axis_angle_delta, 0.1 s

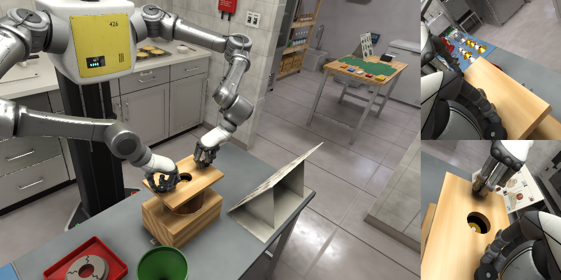R 600 -102 253, -1 -1 -100, 44 90 -1, 23, tips 15 31 134, 26 70 136, 6 70 135, -11 46 60. L 600 100 253, 1 -1 -100, 22 98 0, 23, tips 16 -32 134, 26 -71 136, 7 -71 135, -11 -47 60. Base. Camera 1096 -488 865, -53 64 -56, 72 68 10

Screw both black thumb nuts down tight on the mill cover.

right position: -0.2 0.0 -0.1; rotation: 0.02 -0.02 -1.00 26.1; gripper: 0.8; thumb: 0.1 2.2 -0.7; index: -0.2 -1.3 -0.4; middle: 0.0 -1.0 -0.4; ring: 0.0 0.0 0.0
left position: 0.0 -0.2 0.0; rotation: 0.02 0.00 -1.00 25.5; gripper: 0.8; thumb: 0.1 -2.0 -0.6; index: -0.2 1.0 -0.3; middle: 0.0 1.0 -0.4; ring: 0.0 0.1 0.0
base: 0.0 0.0 0.0
